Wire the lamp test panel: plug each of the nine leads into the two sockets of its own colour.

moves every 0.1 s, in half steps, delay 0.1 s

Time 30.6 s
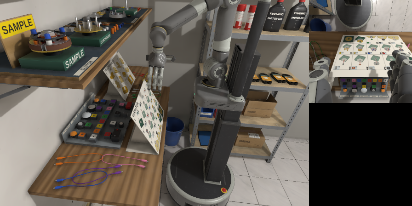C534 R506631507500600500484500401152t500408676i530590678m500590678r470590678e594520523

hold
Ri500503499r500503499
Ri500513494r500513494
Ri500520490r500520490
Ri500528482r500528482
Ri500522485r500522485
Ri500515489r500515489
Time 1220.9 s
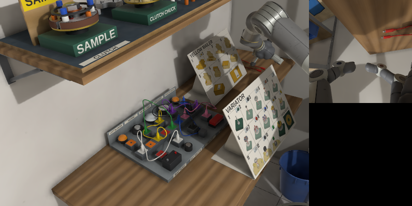C534 R655690621564566538458490590021t500477658i530625657m500521660r470625657e600594507

R532482567523528514500
R532482563521528514500
R531488555521530516500
R520508544518528520500
R507528535514526523500
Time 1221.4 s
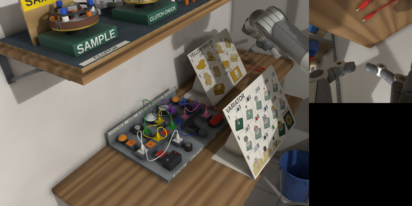C534 R664687638564571531492466594021t500477658i530625657m500521660r470625657e609604525

R494540526512526525500
R486544519509528527500
R481546514509526529500
R479546510507526531500
R473540508505526531500
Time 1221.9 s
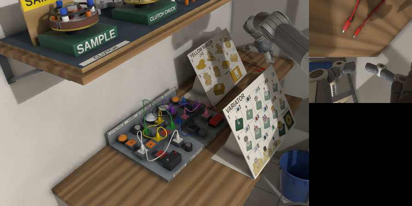C534 R660699643552582523523460589021t500477658i530625657m500521660r470625657e616611532

R471536505505526531500
R469528505505526531500
R470522503503526530500
R472516503503526530500
R469510505501528530500
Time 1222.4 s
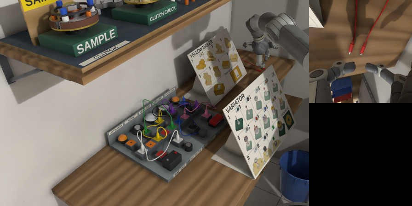C534 R651707644532594515556469577021t500477658i530625657m500521660r470625657e624615538

R471500507501528530500
R475496506502526526500
R486494503500516516500
R492498501
hold
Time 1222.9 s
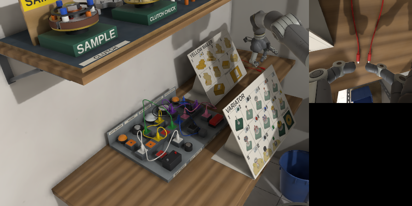C534 R645707645514598511576482562021t500477658i530625657m500521660r470625657e631617542

hold
R504522500502498502500
R506546503
R506556503
R504550504
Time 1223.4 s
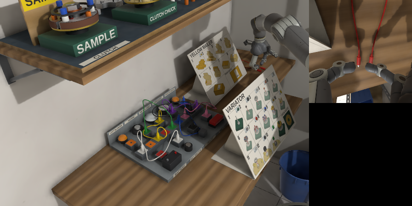C534 R645716646513599511576483563021t500477658i530625657m500521660r470625657e632621543

R502534502
R502520500
hold
Rt500499501
hold
Rt500498502
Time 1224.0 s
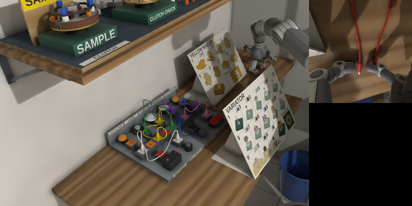C534 R646720646513599511576483563021t500477656i530625657m500521660r470625657e633623544

Rt500503502m500496500
Rt500504501m500495500
Rt500504501
Rt500503501m500495500
Rt500503501m500495500
Rt500503501m500495500
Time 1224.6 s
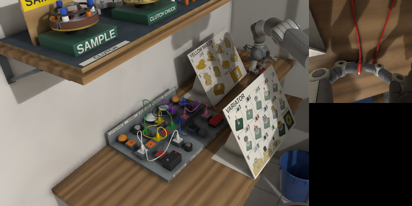C534 R645720646512599511576483563010t500481657i530625657m500515660r470625657e633623544

Rt500503501m500495500
Rt500503501m500495500
Rt500499500m500498499
Rt500501499i500496504m500496497r500496503
R502504500i500493506r500494505
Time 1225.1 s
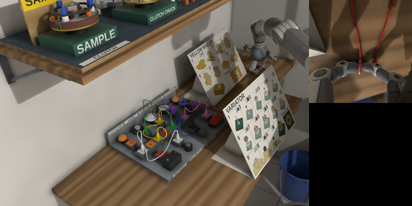C534 R645720646513599512576483563005t500483657i530625657m500512660r470624658e632623544

R502498500t500503499i500493506m500495497r500493506
R502492500m500495498r500493505
R500484500i500496503r500493505
R500478498i500495503m500495498
R500472498t500504498i500494504m500494497r500495504
